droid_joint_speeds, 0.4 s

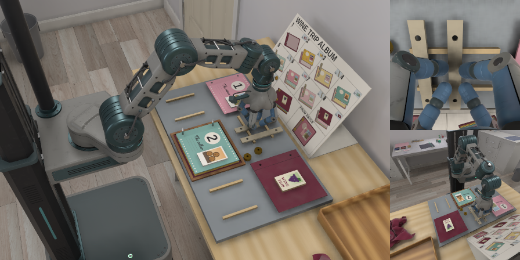R joints 58 -57 33 85 -1 62 -46, 593 -146 54, 0 1 -100, 70 72 1, 27, tips 0 -25 155, 20 0 153, 0 20 153, -20 0 153. Torso joints 503. Base. Camera 59 -1006 1111, 23 63 -74, 94 -35 0

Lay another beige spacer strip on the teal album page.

[0.00, 0.00, 0.03, 0.02, 0.00, -0.05, 0.00, 0.72, 0.000, 0.000, 0.000, 0.000, 0.000, 0.000, 0.000, 0.000, 0.000, 0.000, 0.000, 0.000, 0.000, 0.000, 0.000, 0.000]
